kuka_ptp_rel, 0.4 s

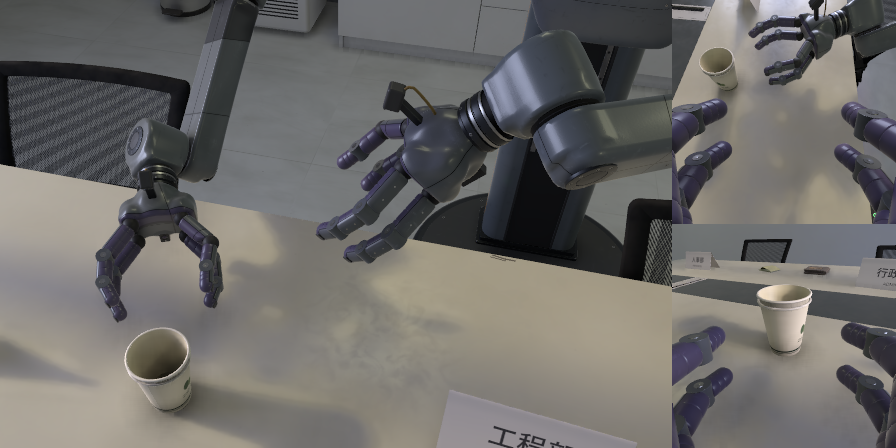R joints 15 81 -52 81 34 35 130, 710 -557 70, 88 42 -21, 43 -90 0, 104, tips 22 -62 176, 22 61 176, -22 61 176, -22 -62 176. L joints 82 7 -80 64 -76 56 -126, 643 -310 240, 5 -70 -71, -100 -7 0, 103, tips 22 61 176, 22 -61 176, -22 -61 176, -22 61 176. Torso joints 553. Camera 1202 -185 773, -69 -18 -70, -25 97 0

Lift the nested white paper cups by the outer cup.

R: PTP_REL {A1 8.49, A2 -9.12, A3 -3.50, A4 -8.64, A5 -9.57, A6 -1.69, A7 5.81}
R: GRIP(87.8)
R: SET_thumb({thumb_x 0.0, thumb_y 8.1, thumb_z 0.3})
R: SET_index({index_x 0.0, index_y -7.2, index_z 0.0})
R: SET_middle({middle_x 0.0, middle_y -7.2, middle_z 0.0})
R: SET_ring({ring_x 0.0, ring_y 7.2, ring_z 0.0})
L: PTP_REL {A1 0.01, A2 0.09, A3 0.00, A4 0.15, A5 -0.03, A6 -0.03, A7 0.06}
L: GRIP(102.5)
